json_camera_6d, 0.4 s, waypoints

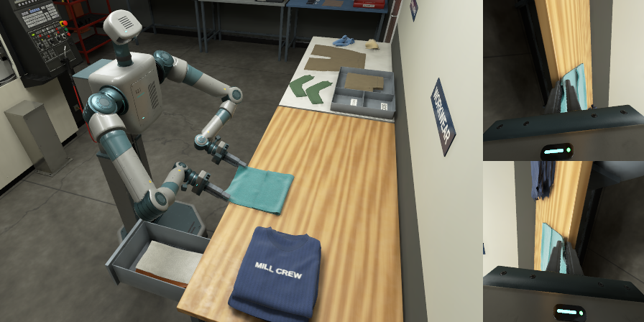R -71 175 1532, 87 49 2, -37 63 69, 12. L 8 28 1711, 87 49 2, 37 -63 -68, 12. Base. Camera 1941, -2 -77 -63
{"right": {"position": [-0.071, 0.175, 1.532], "rotation": [-0.324, 0.606, -0.727, -0.368, 0.627, 0.687], "gripper": 0.012}, "left": {"position": [0.008, 0.028, 1.711], "rotation": [0.327, -0.601, 0.730, 0.368, -0.630, -0.684], "gripper": 0.012}, "base": [0.000, 0.000, 0.000]}

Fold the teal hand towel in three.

{"right": {"position": [-0.073, 0.179, 1.536], "rotation": [-0.323, 0.606, -0.727, -0.362, 0.630, 0.687], "gripper": 0.009}, "left": {"position": [0.007, 0.031, 1.715], "rotation": [0.328, -0.603, 0.727, 0.366, -0.629, -0.686], "gripper": 0.012}, "base": [0.000, 0.000, 0.000]}
